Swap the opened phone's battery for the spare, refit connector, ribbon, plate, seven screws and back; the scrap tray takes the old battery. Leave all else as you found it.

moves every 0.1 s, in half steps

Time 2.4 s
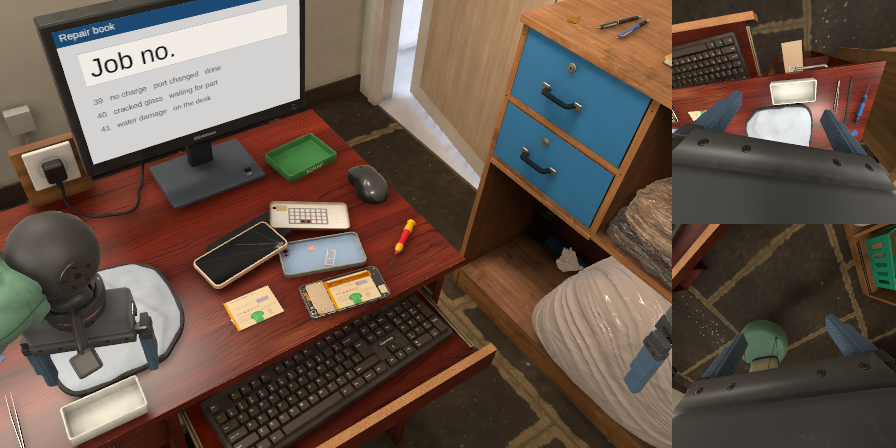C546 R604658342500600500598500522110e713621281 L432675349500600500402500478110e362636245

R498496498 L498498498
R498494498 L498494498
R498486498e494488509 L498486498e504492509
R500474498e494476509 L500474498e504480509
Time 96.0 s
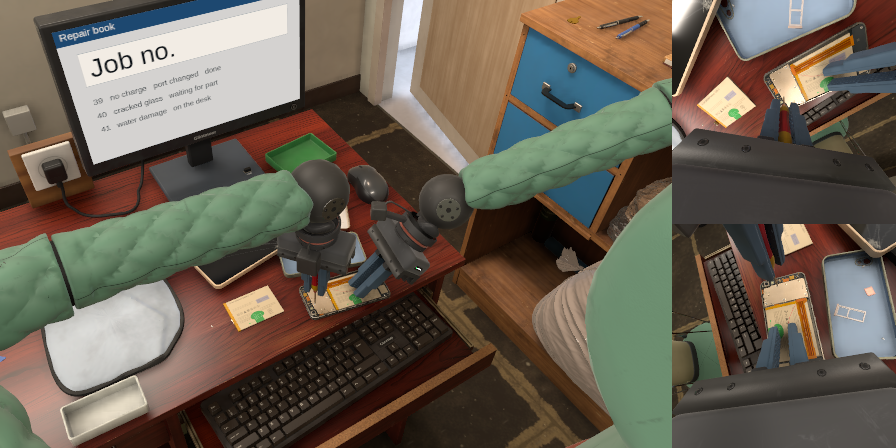C546 R514708411438574474462500592013e658606426 L497700404500600500595500468013e398631328

hold
hold
L497496497501500498500
L497494497
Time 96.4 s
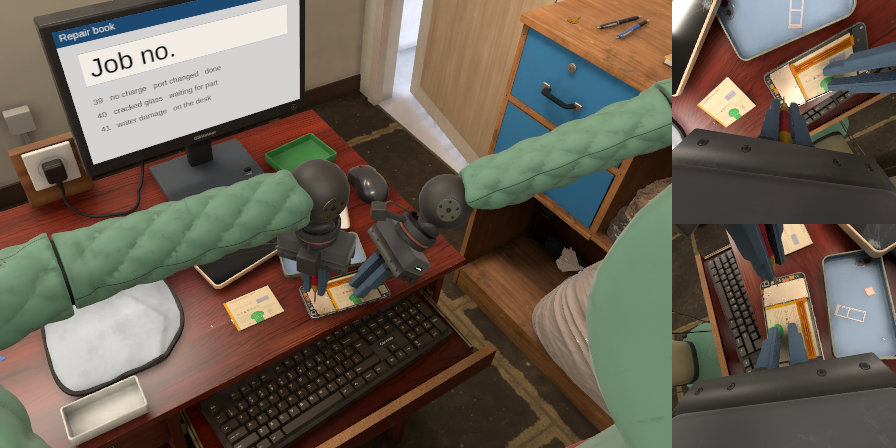C546 R514708411437574474462500592013e658606426 L497700404500600500595500468013e398631328

hold
L500496497
L500498497
L500500497
hold
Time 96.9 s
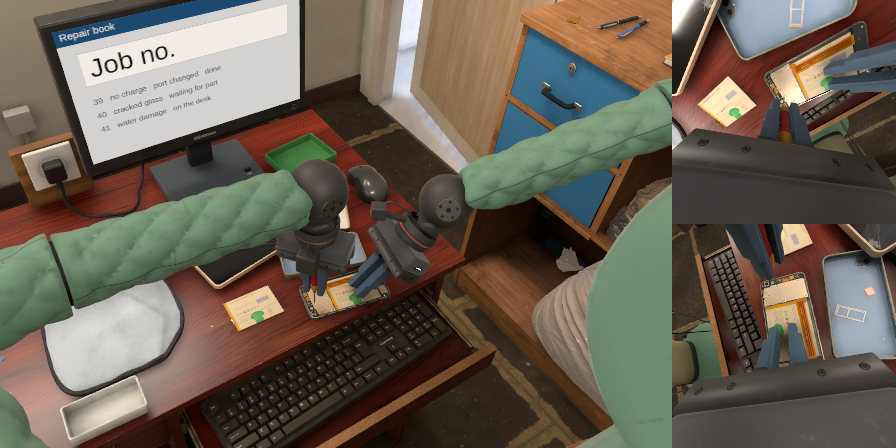C546 R514708411438574474462500592013e658606426 L497700404500600500595500468013e397631327

L500500497
L500500497499500502500
hold
L498500499500500500500
L498500499
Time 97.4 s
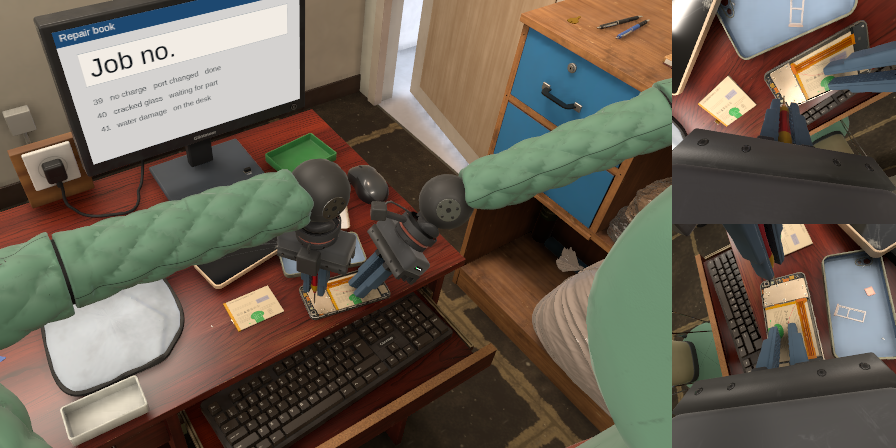C546 R514708411437574474462500592013e658606426 L497700404499600500595501468013e398631328

hold
hold
L498498499
L498496499501500498500
hold
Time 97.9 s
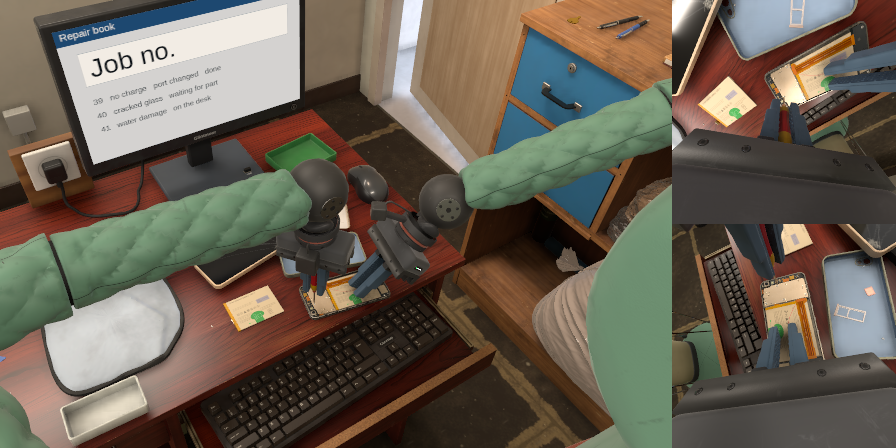C546 R514708411437574474462500592013e658606426 L496700404500600500595500468013e397631327

L500496497
hold
L500500497
L500500497499500502500
L500500497
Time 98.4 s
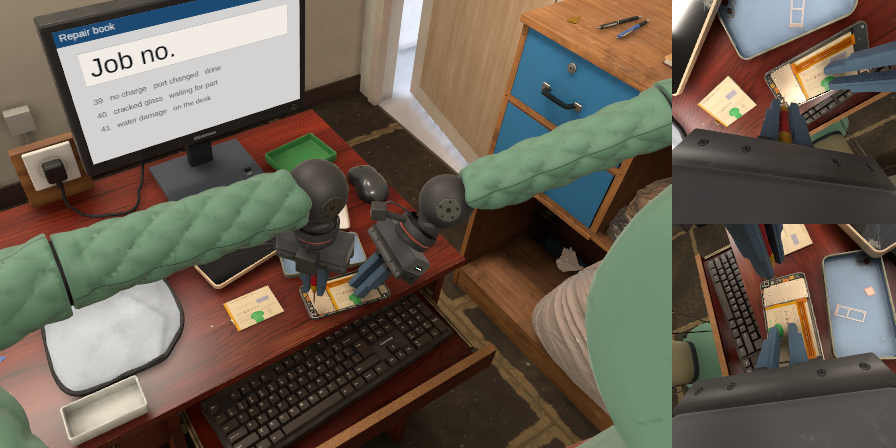C546 R514708411437574474462500592013e658606426 L497700404500600500595500468013e397631327

hold
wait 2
L498498499501500498500
L498496499
hold
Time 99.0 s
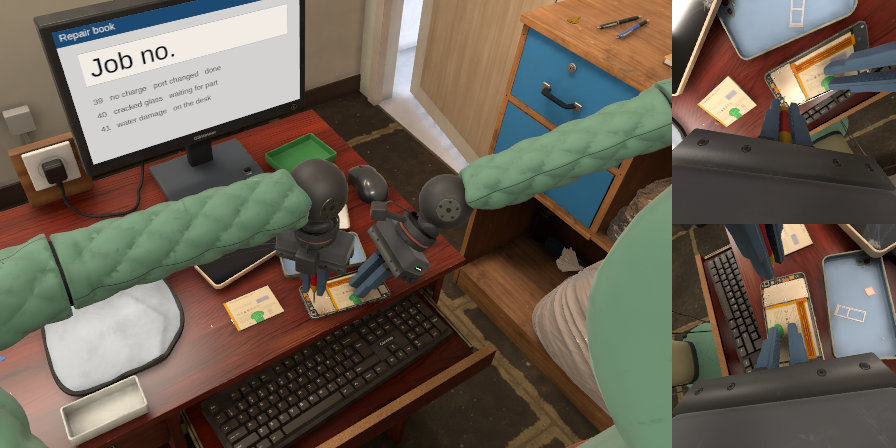C546 R514708411438574474462500592013e658606426 L496700404500600500595500468013e397631327

hold
L501498498
hold
L500500497
hold
L500500497500500503500
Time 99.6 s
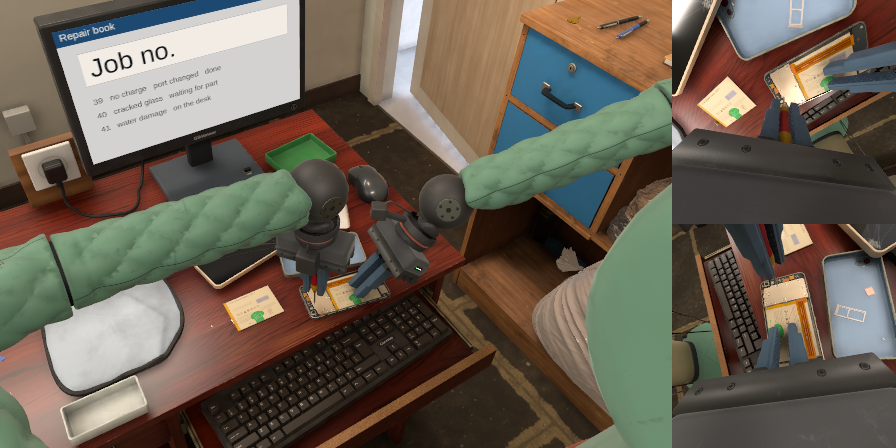C546 R514708411437574474462500592013e658606426 L497700404500600500595500468013e397632327

hold
L500500497500500500500
hold
hold
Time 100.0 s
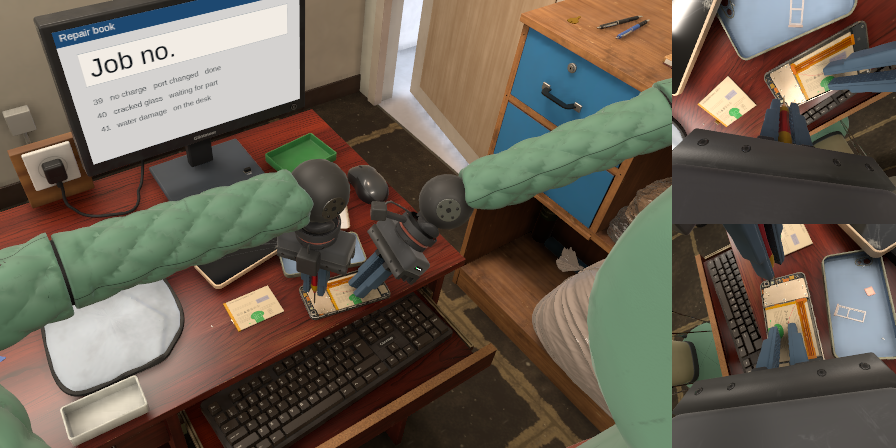C546 R514708411437574474462500592013e658606426 L497700404500600500595500468013e397631328

hold
L498498499
L498494499
L498492499
hold
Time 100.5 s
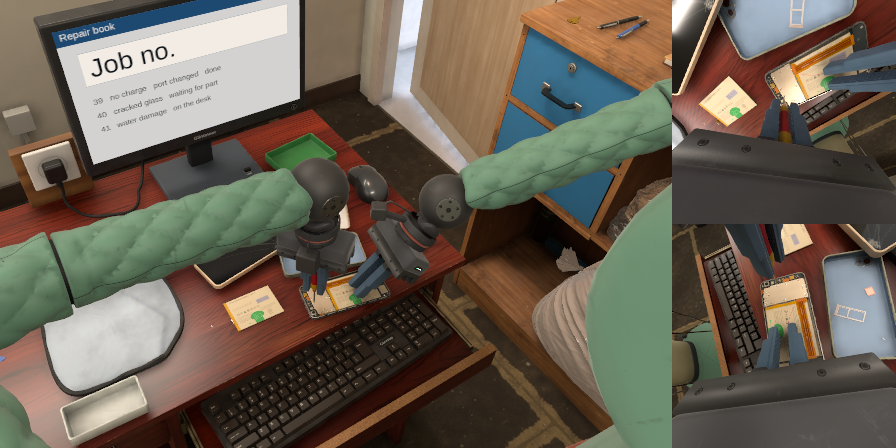C546 R514708411438574474462500592013e658606426 L497699404500600500595500468013e397631328

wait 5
L500496497
hold
hold
hold
L500500497
L500502497
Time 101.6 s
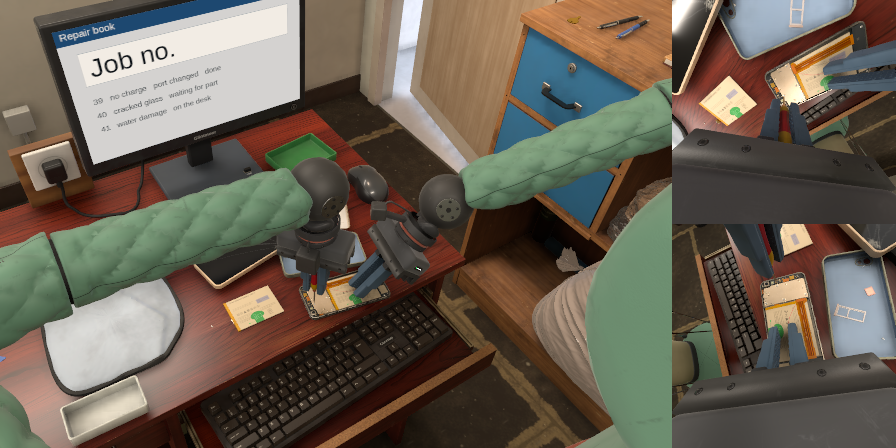C546 R514708411437574474462500592013e658606426 L497699404500600500595500468013e397631328

L500502497
L500502497
hold
L501500498
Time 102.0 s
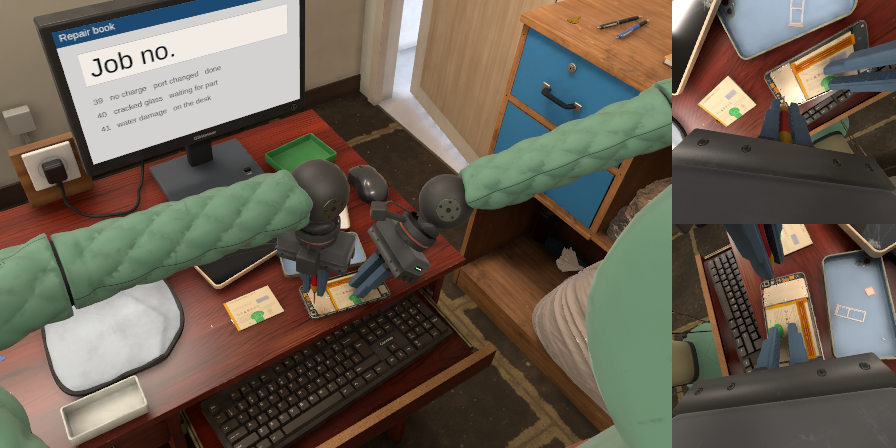C546 R514708411437574474462500592013e658606426 L497700404500600500595500468013e397631328

hold
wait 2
L498498499
L498494499500500497500
hold
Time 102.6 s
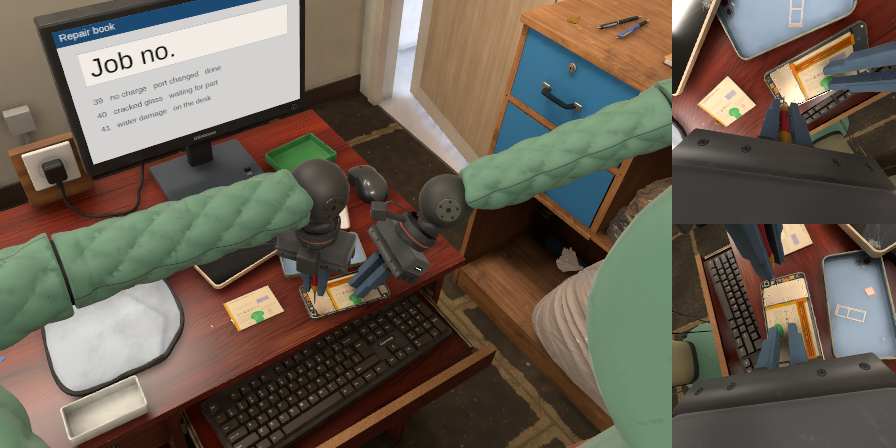C546 R514708411437574474462500592013e658606426 L497700404500600500595500468013e397631328

L500498497
L501500496502500501500
L500500497
L500500497
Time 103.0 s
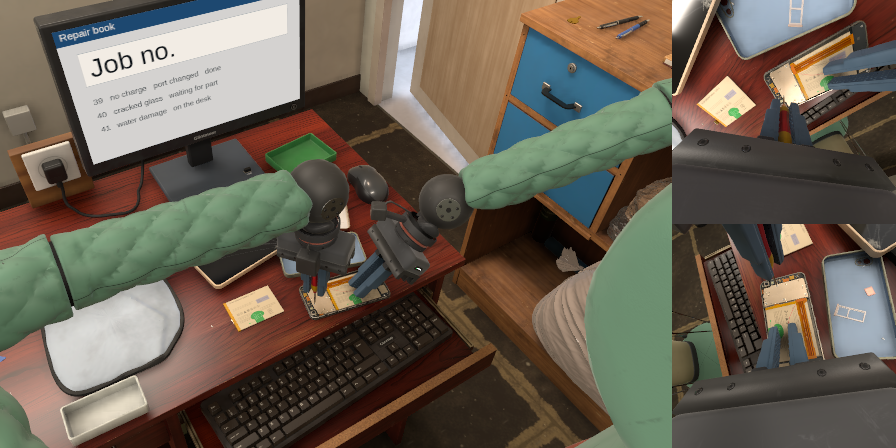C546 R514708411437574474462500592013e658606426 L497700404500600500595500468013e397632327

hold
hold
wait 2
L498502499500452500500
L498504499500404500500e508530497
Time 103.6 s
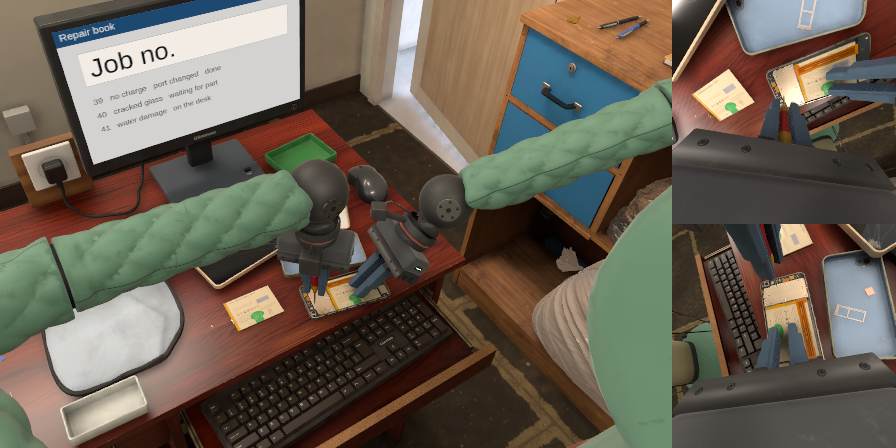C546 R514708411437574474462500592013e658606426 L497700404500600500598500480013e397633327

L498504499500382500500
L498504499500380500500
L498504499500380500500
L500504497501380498500
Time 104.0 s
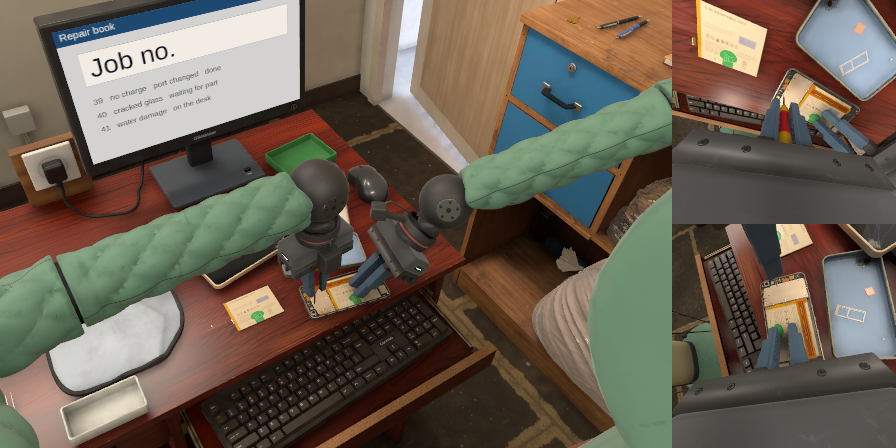C546 R514708411437574474462500592013e658606426 L497700404500600499572501570013e399641325

L500504497503382500500
L500504497500382500500
L500504497500380500500
L500504497501382498500
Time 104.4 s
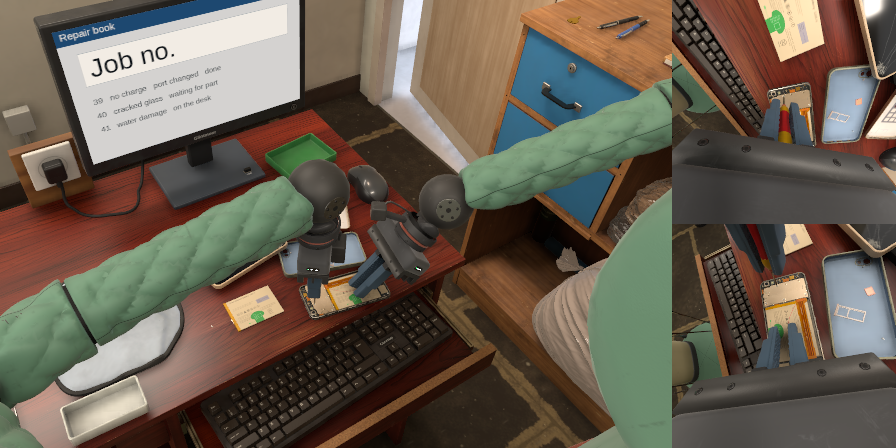C546 R514708411437574474462500593013e658606426 L496700404499600500494500600013e401651322

L500504497501380498500
L500504497501382498500
L500504497500380500500e526556485
L500504497501380498500
